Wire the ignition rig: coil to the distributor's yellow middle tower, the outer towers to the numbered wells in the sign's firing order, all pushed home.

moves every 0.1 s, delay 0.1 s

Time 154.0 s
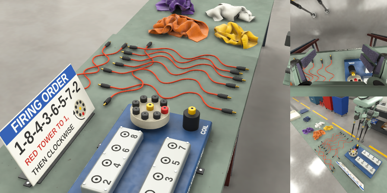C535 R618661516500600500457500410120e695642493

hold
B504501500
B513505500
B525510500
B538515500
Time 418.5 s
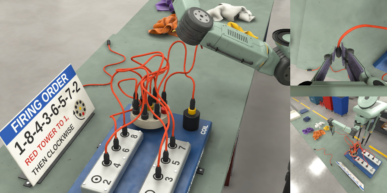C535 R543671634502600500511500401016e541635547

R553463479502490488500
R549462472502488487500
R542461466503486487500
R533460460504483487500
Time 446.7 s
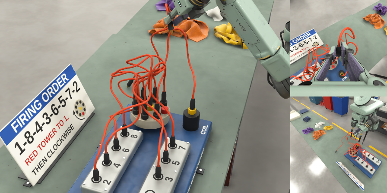C535 R522623536460570559583500556015e605648491

hold
hold
hold
R511501501504503502500
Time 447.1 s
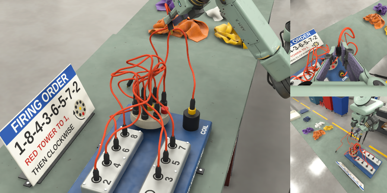C535 R522623536460570559583500556015e605648491

R524504502508506503500
R538509499512509505500
R547514496515511505500
R550523488517511506500
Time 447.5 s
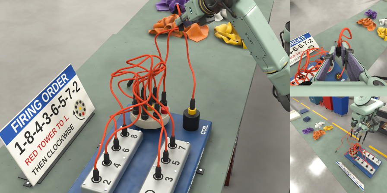C535 R533625536462560570587499548015e610658487

R547531479516509505500
R538538470513506504500
R529541464510503503500
R518544460507500502500
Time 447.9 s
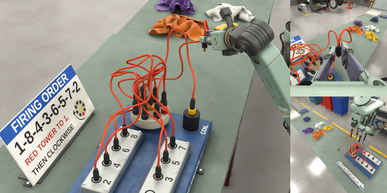C535 R552641525465539585592497539015e624691484

R510546458504497502500
R502547458502495502500e523529506
R497547458501494502500e528520504
R489543465500492501500e520516504
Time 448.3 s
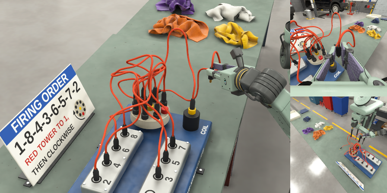C535 R554658509460534585590497543015e631703486

R481539474499489500500
R468530490497488499500
R459521504496487499500
R453517518497489499500
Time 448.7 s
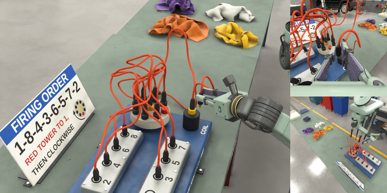C535 R545672501448535578583498556015e636709488

R453517527499491500500
R460516532500494501500
R470512531501497502500
R477509527
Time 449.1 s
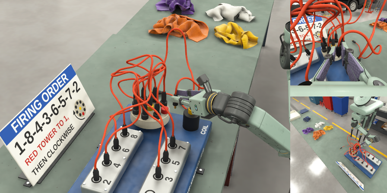C535 R526680513440536571576500565015e629716492

R483506521501500501500
R491503511
hold
hold
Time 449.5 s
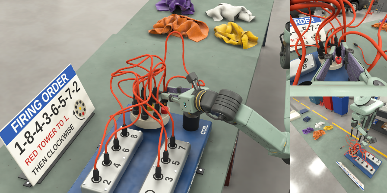C535 R521682518440535572576500564015e626717493

hold
hold
hold
hold
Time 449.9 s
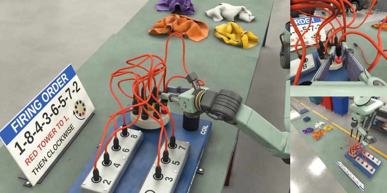C535 R521682518440535572576500564015e626717493

hold
hold
R500505501501500500500
R500509501502500501500
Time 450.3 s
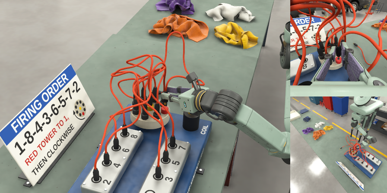C535 R521682518440535572576500564015e626718494

R499510501
R499507500501500500500
R500506500
R500507500
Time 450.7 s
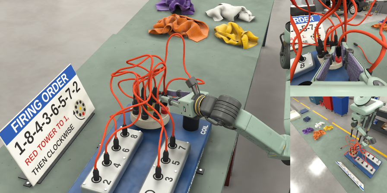C535 R521686518439533572576499564015e627721495

hold
hold
hold
R500504501
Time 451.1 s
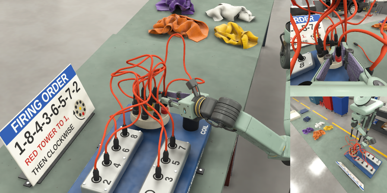C535 R521686518439532572576499565015e627722496

R499511501498500498500
R497518501497500496500
R496520501497499495500
R495523501496499495500
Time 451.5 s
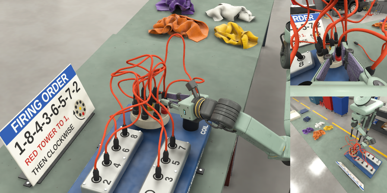C535 R521688518439533572576499565015e627722496

R496520501
R496522501
R496522501497500495500
R496521501
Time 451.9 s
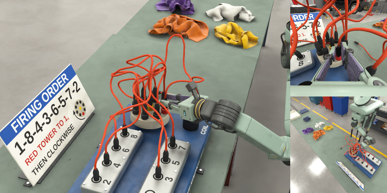C535 R521689518438533572576499565015e627723497

R497514501497501496500
R499508500498501497500
R500503500499501499500
R501500500500501499500
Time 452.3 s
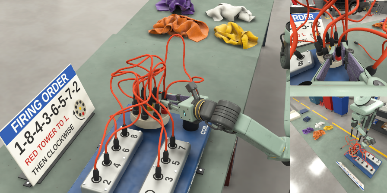C535 R521689518439533572576499565015e627723497

R501499499
R502499499500500500500
hold
hold
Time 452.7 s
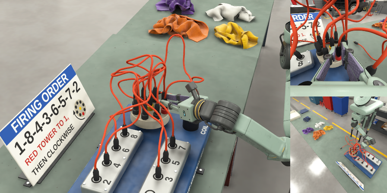C535 R521689518439532572576499565015e627723497

R501499500500500499510
R501499500500500499508
hold
hold
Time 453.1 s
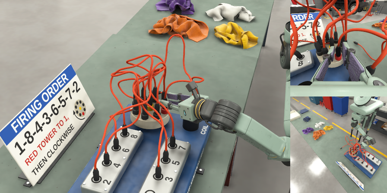C535 R522689518439533572576499565023e627723497

R502500498
R509494490
R516488480500501500505
R521483477499502500500
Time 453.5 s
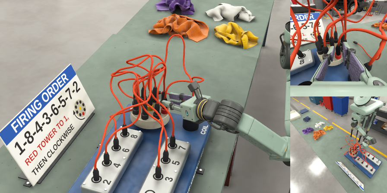C535 R524687516439533572576499565023e628722496

R523479480498505499500
R528472482495512497500
R534463483492518495500
R540456486488524494500e496428473
